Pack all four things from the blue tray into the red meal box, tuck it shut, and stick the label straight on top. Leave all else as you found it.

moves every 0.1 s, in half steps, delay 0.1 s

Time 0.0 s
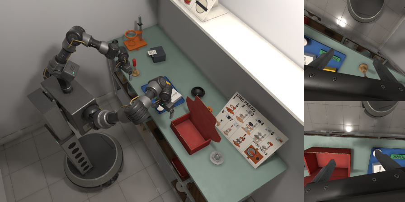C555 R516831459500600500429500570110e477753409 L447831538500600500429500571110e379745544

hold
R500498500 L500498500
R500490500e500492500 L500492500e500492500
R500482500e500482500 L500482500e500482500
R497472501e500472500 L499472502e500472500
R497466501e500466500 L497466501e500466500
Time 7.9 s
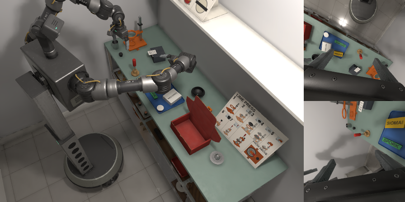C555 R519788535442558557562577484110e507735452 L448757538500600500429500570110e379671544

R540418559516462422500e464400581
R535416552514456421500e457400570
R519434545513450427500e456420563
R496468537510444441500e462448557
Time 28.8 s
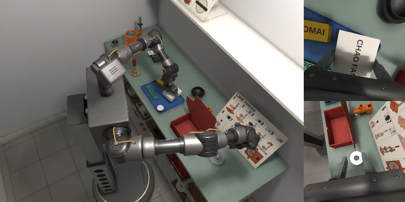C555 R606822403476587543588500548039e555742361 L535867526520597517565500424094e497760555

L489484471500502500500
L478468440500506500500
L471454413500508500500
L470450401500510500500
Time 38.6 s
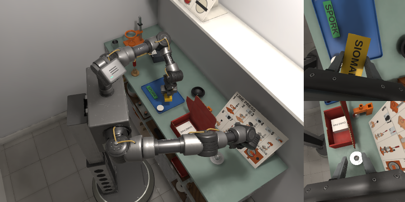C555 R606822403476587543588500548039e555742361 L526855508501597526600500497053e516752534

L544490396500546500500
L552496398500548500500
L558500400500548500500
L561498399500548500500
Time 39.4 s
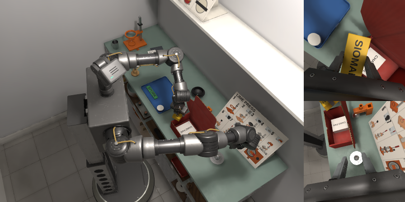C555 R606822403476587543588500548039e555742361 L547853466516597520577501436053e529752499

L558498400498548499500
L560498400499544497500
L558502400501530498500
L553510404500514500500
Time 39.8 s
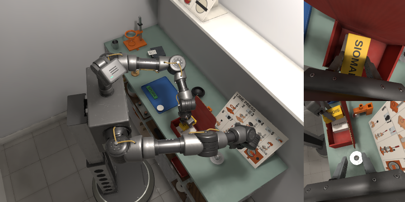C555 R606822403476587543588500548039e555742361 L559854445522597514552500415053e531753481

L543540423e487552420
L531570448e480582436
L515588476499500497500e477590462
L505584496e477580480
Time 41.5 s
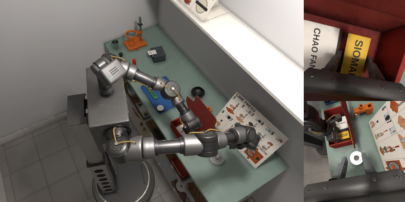C555 R606822403476587543588500548039e555742361 L567878431523597513549500413064e523778465

L496388503
L486382508
L464404540
L439440569503500499504e516440591
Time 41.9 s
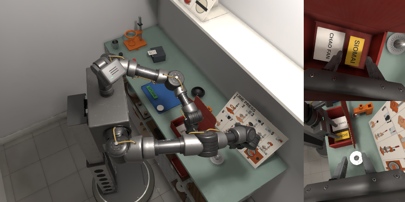C555 R606822403476587543588500548039e555742361 L564857433523596513549500413064e529763476

L421472593504500497500e511440588
L413490603505498496505e504452584
L411500604505498496500e496478585
L411500602505500496503e491490582
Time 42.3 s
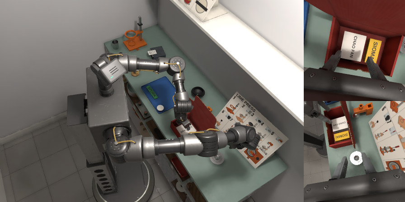C555 R606822403476587543588500548039e555742361 L548853453527595515549500413070e530755493

L413498603505500496500e491480570
L412498605505500496500e490476559
L410500605505500496500e489486558
L411500604503498495500e483502559
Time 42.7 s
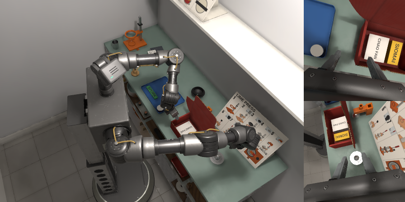C555 R606822403476587543588500548039e555742361 L530853474531594517549500413073e528751507

L414504601503498495500e481512558
L418512599505500496503e478528556
L435530585505500496500e472548555
L453546568505500496500e468558558
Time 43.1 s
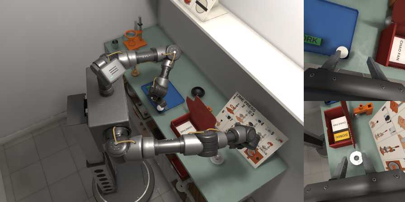C555 R606822403476587543588500548039e555742361 L514856493534592519549500413076e523757519

L475536541e479538538
Le492514514
hold
hold
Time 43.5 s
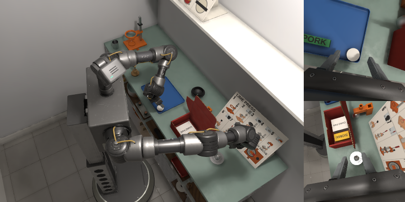C555 R606822403476587543588500548039e555742361 L511860499535591520549500413076e520762524

hold
hold
hold
L501526503
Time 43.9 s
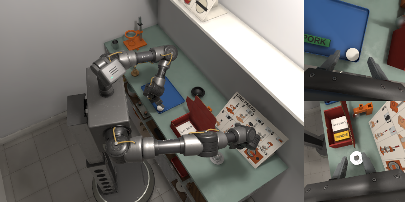C555 R606822403476587543588500548039e555742361 L511860498535591520549500413076e520762523

L503552502
L503564504e461558545
L503558504e452560549
L500550504e449558547
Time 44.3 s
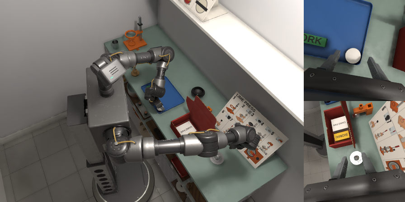C555 R606822403476587543588500548039e555742361 L512871499535591521549501413076e513772531

L499542502e450552541
L498530499e461538529
L498516499e475520520
Le487510511
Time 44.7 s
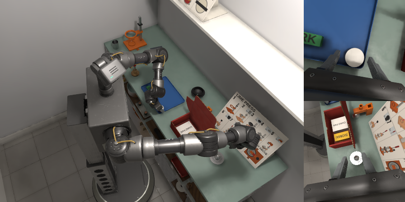C555 R606822403476587543588500548039e555742361 L512878499535591521549501413076e506780536

L498502499
hold
L500500500500500500468
hold
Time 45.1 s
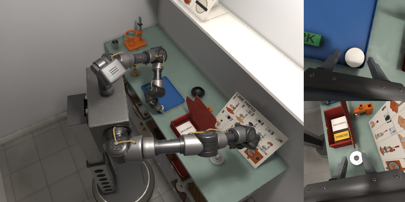C555 R606822403476587543588500548039e555742361 L512878499535591520549500413072e505781537

hold
hold
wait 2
L500496500498500499493
L500482500
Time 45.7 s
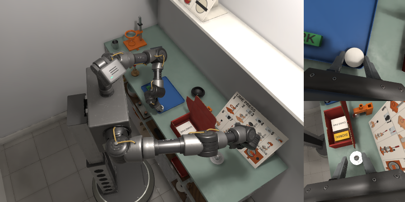C555 R606822403476587543588500548039e555742361 L512878499535591520549500413050e505781537

L500464500500500500500
L499442497
L501432498502500501504e548448467
L502450501e539454471
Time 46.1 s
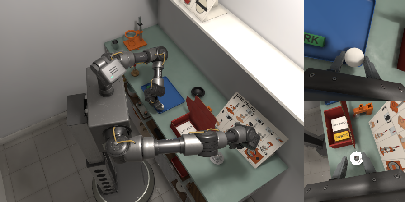C555 R606822403476587543588500548039e555742361 L512870499535591519549499413050e510774535

Le520478484
L499498502
hold
hold
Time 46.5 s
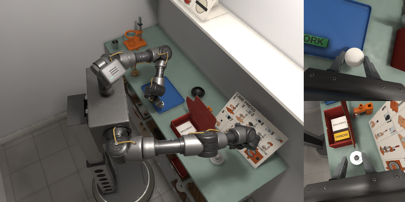C555 R606822403476587543588500548039e555742361 L512865499535591520549500413050e513771532

hold
hold
L509468484e536462460
L519440469e567420421
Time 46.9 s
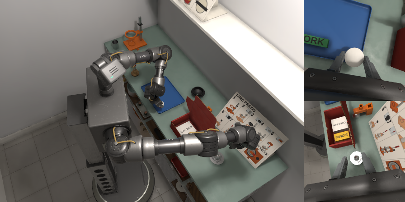C555 R606822403476587543588500548039e555742361 L512865499535591520549500413050e515769530

L541428452e578388392
L560438437e560392396
L576460428e536426426
L587482425e520460447
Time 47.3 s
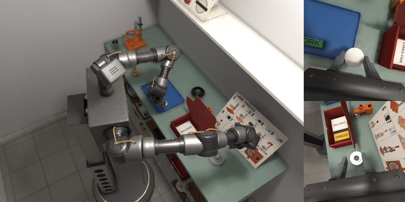C555 R606822403476587543588500548039e555742361 L521852488535591521549501413050e527750511

L593498428498500499500e511486456
L594500429e510500465
L596498425e509506459
L592500425
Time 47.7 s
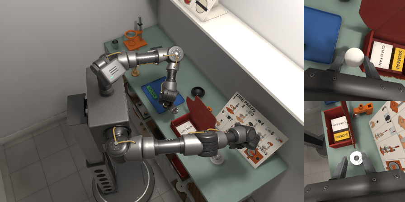C555 R606822404476587543588500548039e555742361 L540851473535591520549500413050e529749502

L590506424
L583516432
L556540456
L527564481
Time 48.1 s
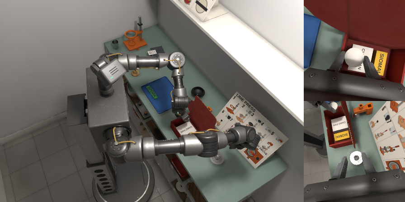C555 R606822403476587543588500548039e555742361 L558854459535591520549500413050e530753491

L506568497
L499556502
L497542501e492544502
L497532501e492538507
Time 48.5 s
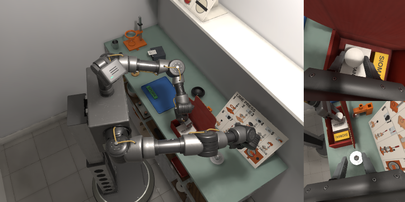C555 R606822403476587543588500548039e555742361 L559866457535591520549500413050e529763489

L499520502e493526508
L499512502500500500510e497512501
hold
hold
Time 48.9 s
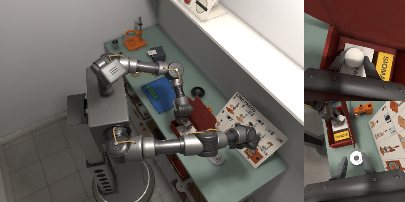C555 R606822403476587543588500548039e555742361 L559870457535591520549500413050e528767490

hold
hold
hold
L498464499
L493430501
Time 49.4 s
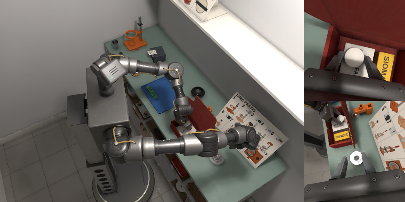C555 R606822403476587543588500548039e555742361 L559870457535591520549500413060e528765490

L476414519500502500500
L453424543499508502500
L434452569497526505500
L420480582496544511500
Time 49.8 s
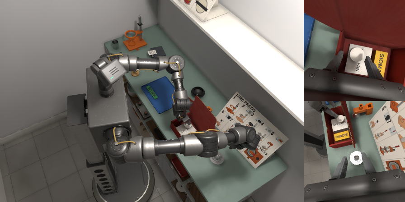C555 R606822403476587543588500548039e555742361 L553854462536592518545500411060e528754503

L414498589496554516500e453478646
L411502590496556516497
L410502587497556517500
L410502587500556516500e402512647
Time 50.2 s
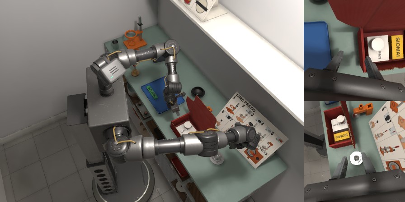C555 R606822404476587543588500548039e555742361 L536853480530595503510500400060e517751532

L417502589500556516500e388514639
L419508597502556517500e385506621
L426512601503556515500e379508607
L428516604506556515500e380512589
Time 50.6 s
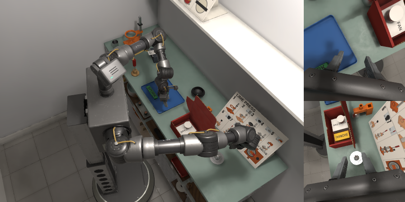C555 R606822403476587543588500548039e555742361 L520854499519598495471501404057e494753557

L432518606507556513500e388504570
L435518606508556514500e403494556
L435518606509556512500e405502543
L436516604509556512500e412502536
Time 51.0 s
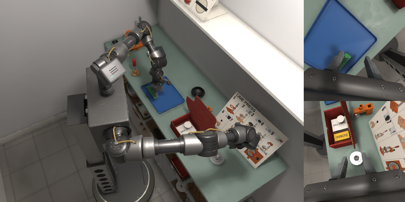C555 R606822403476587543588500548039e555742361 L506858521507600494436500423057e473754570

L442516596510550510500
L453514581510542508500
L471508548507526504500
L490502517
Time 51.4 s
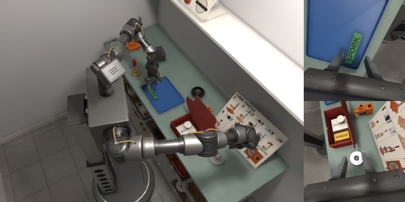C555 R606822403476587543588500548039e555742361 L495861539500600499415500447057e461753574

hold
hold
hold
L501526498500502500500
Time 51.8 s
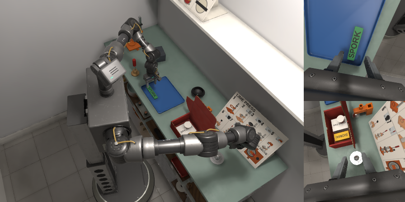C555 R606822403476587543588500548039e555742361 L495861540500600500414500449057e461753574

L504554497e517536491
L505570496500502500500e521548487
L507568495500502500500
L505564496
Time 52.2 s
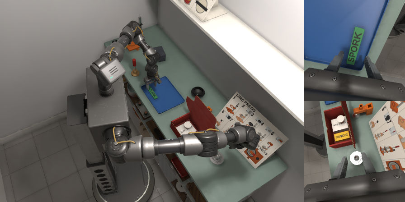C555 R606822403476587543588500548039e555742361 L496871540500600500413500450057e465761572

L504554497501502498500
L501538498
L501520498
L498508499
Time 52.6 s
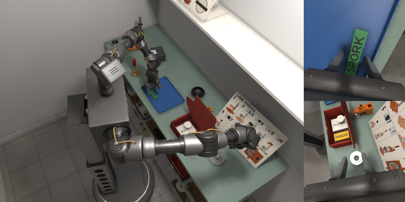C555 R606822403476587543588500548039e555742361 L496881539500600501413500451057e468766570

hold
hold
L501498498500500500467
hold
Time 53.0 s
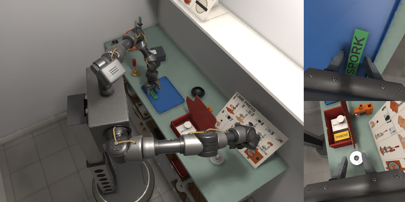C555 R606822403476587543588500548039e555742361 L496882539500600501413500451057e468766570

hold
L500500500
hold
hold
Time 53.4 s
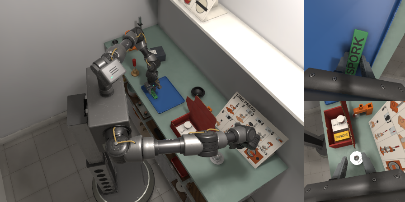C555 R606822403476587543588500548039e555742361 L496882539500600501413500451030e468766570

L500498500
L500482500
L500464500500500500493
L500440500500500500504
L498430499
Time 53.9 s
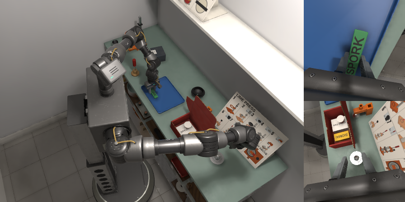C555 R606822403476587543588500548039e555742361 L496877539500600500413500451030e466763571

L498450499
hold
hold
hold
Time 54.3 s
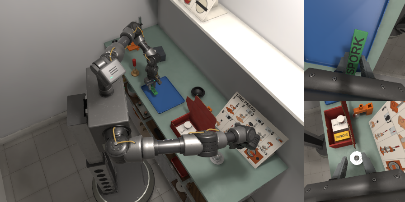C555 R606822403476587543588500548039e555742361 L496869539500600501413500451030e464759573

hold
hold
hold
L516490472
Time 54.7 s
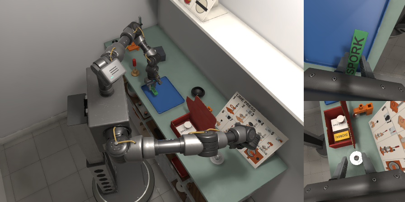C555 R606822403476587543588500548039e555742361 L496869539500600500413500451030e464759573

L533482445
L547474419e581500469
L553470408e593498460
L556468403e600494452
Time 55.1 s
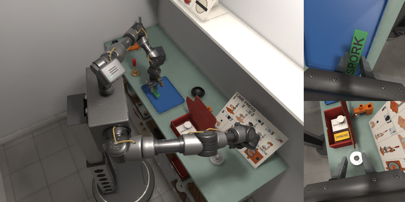C555 R606822403476587543588500548039e555742361 L503865527500600500413501451030e478759567

L554468402e600494443
L554468402e598490438
L555470405
L556474403
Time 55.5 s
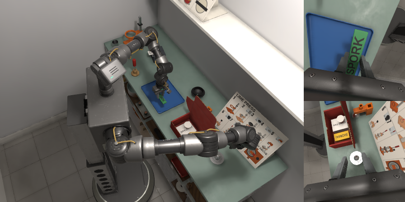C555 R606822403476587543588500548039e555742361 L514859507500600500413500451030e498758554

L557478401
L559486402
L562494401
L562498401
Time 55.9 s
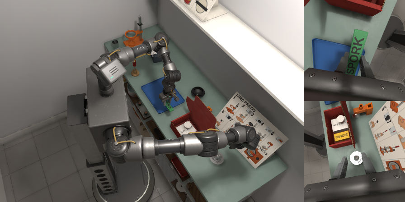C555 R606822403476587543588500548039e555742361 L526855487500600501413500451030e513758536

L561500403498500499500e557498406
L561500403e550502402
L561500403e544502401
L559500402
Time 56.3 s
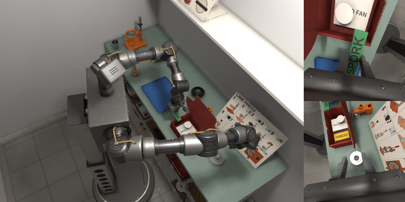C555 R606822403476587543588500548039e555742361 L538855467500600500413500451030e524759516

L561500403
L560506405
L554516411
L536542442
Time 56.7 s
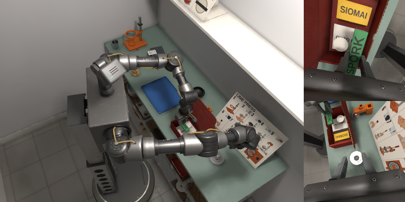C555 R606822403476587543588500548039e555742361 L550856448499600500413499451030e529760495

L517564473
L504568497
L500556504
L500540504
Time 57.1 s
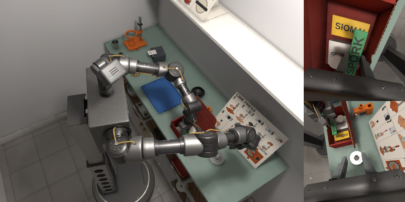C555 R606822403476587543588500548039e555742361 L554868442500600500413500451030e528769488

L498530499
L498520499
L498512499500500500511
hold
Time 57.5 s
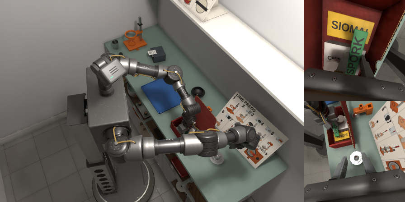C555 R606822403476587543588500548039e555742361 L553873442500600500413500451030e527772486

hold
hold
hold
hold
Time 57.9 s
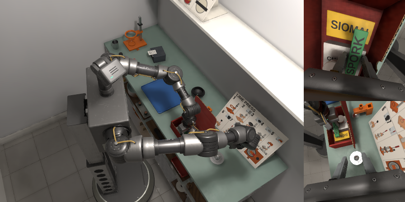C555 R606822403476587543588500548039e555742361 L553874442500600500413500451041e527772486

L498464499
L497426501
L492398510
L481392526498500499500
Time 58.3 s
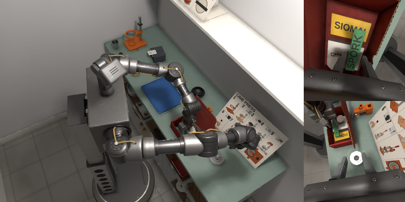C555 R606822403476587543588500548039e555742361 L553862443500600500413500451041e529764491

L470398550491500495500
L460414572486500492500
L452426586483500490500
R498500503 L451428589480500491500
